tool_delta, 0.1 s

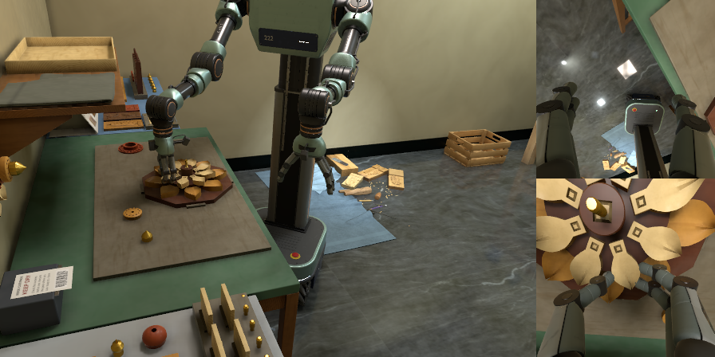R -300 652 1218, 0 100 0, 48 0 -88, 28, tips 0 -23 145, 12 25 147, -12 20 145. L 136 559 1046, 0 100 0, -94 0 33, 126, tips 0 75 145, 12 -74 147, -12 -74 147. Base. Camera 720, 2 47 88, 100 -5 0

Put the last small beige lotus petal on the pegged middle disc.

R500500501500500499486t500506498i500493498m500498499 L500500500500500500500 B500500500
